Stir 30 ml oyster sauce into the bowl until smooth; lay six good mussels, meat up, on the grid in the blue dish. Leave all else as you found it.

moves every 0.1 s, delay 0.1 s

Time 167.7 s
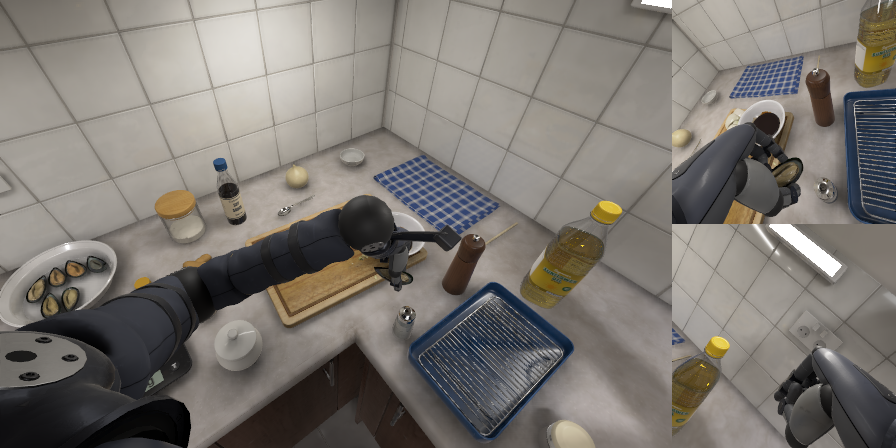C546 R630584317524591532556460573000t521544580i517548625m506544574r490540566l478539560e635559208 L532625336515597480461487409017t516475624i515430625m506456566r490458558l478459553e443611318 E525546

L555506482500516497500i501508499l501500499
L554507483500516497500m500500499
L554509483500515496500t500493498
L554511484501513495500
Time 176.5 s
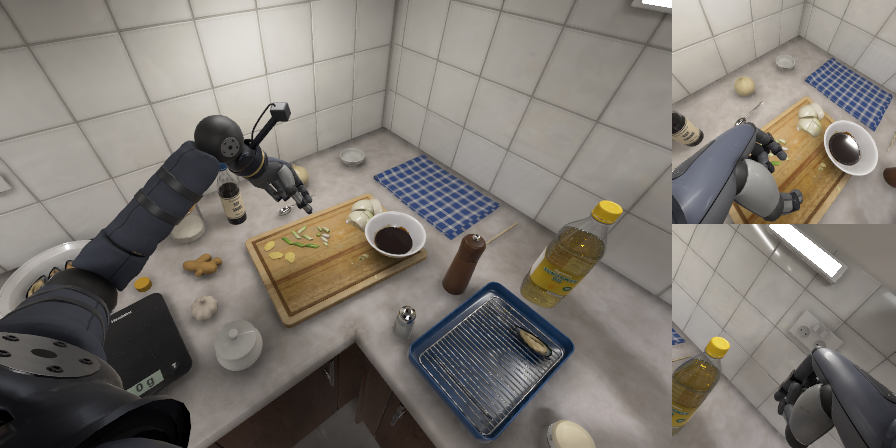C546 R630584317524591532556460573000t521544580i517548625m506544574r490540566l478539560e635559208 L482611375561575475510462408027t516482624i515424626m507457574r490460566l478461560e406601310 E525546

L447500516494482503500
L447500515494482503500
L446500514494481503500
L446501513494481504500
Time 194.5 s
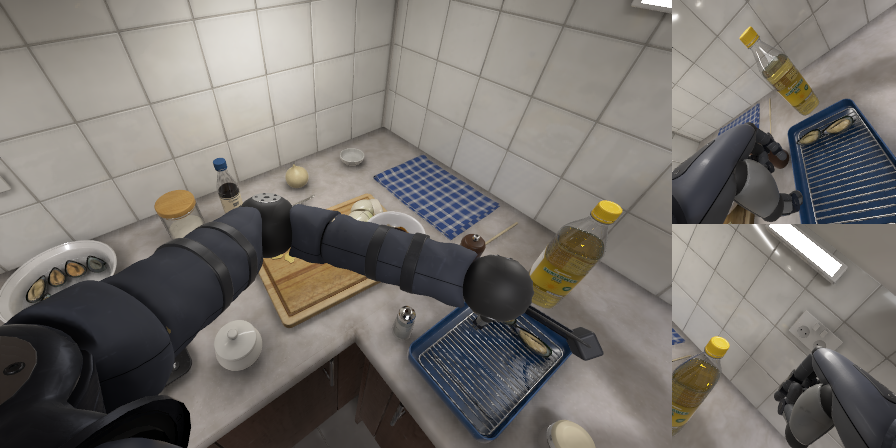C546 R630584317524591532556460573000t521544580i517548625m506544574r490540566l478539560e635559208 L565625319500600505433503426029t515484624i515423626m506457574r490460566l478461559e474585332 E525546

Le499530485
Le500534481
Le501532479
Le502531477
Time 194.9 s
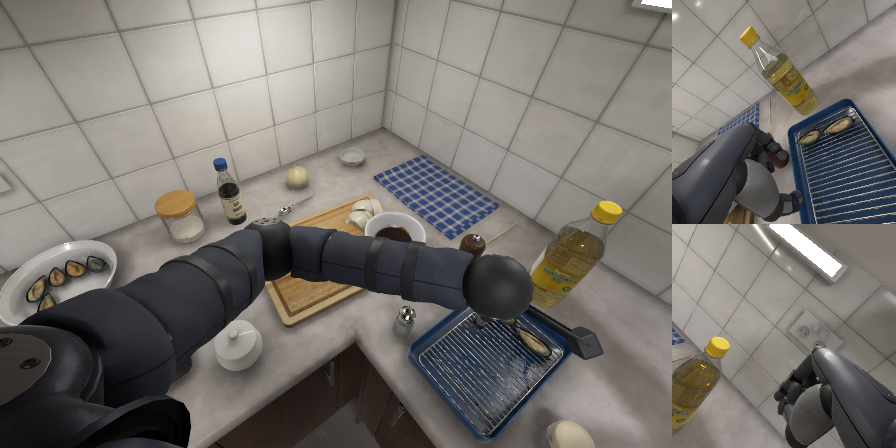C546 R630584317524591532556460573000t521544580i517548625m506544574r490540566l478539560e635559208 L565625319500600504433503426029t515484624i515423626m506457574r490460566l478461559e474596327 E525546

Le503527478
hold
hold
hold
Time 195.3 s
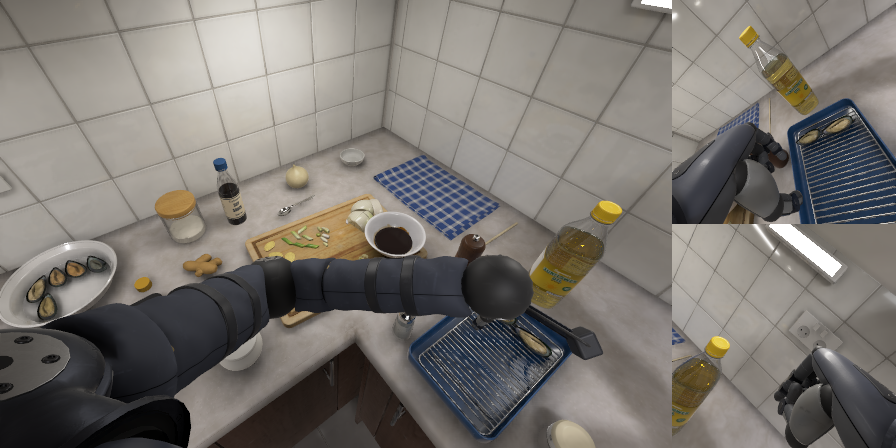C546 R630584317524591532556460573000t521544580i517548625m506544574r490540566l478539560e635559208 L565625319500600504433503426029t515484624i515423626m506457574r490460566l478461559e475606319 E525546

L489496511497497498500
L477492523494493495500
L466489534492489493500
L460488538491488493500
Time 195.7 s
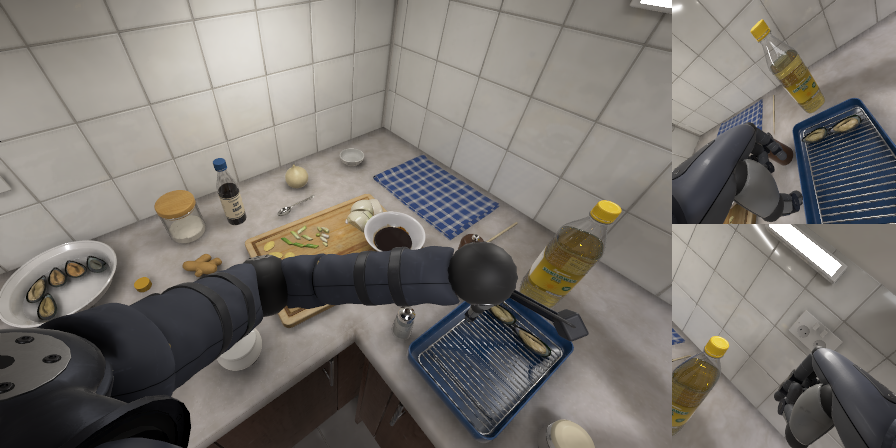C546 R630584317524591532556460573000t521544580i517548625m506544574r490540566l478539560e634559208 L560624324503600501436502423029t515484624i515423626m506457574r490460566l478461559e469606320 E525546

L457488539490487493500
L456489538490486493500
L455489537490485493500
L454489536491484493500
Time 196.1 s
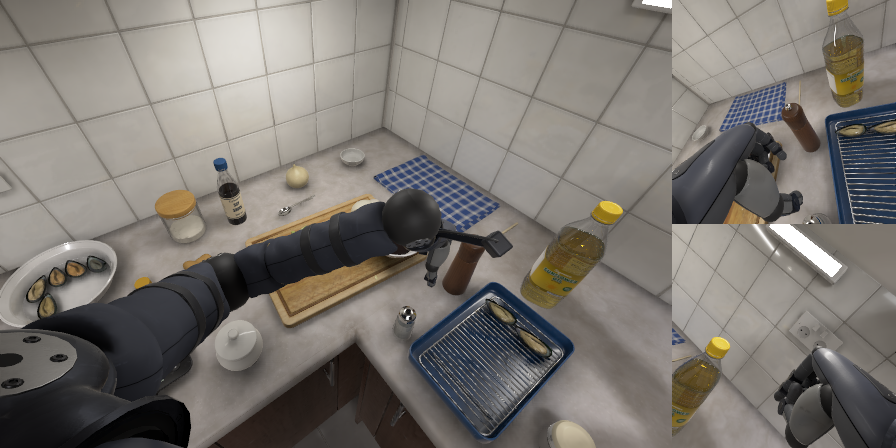C546 R630584317524591532556460573000t521544580i517548625m506544574r490540566l478539560e635559208 L544619339515598488452497412029t515484624i515423626m506457574r490460566l478461559e453608322 E525546

L452491535491484494500
L451492534491484495500
L450493532492484495500e463494496
L449494529492483496500
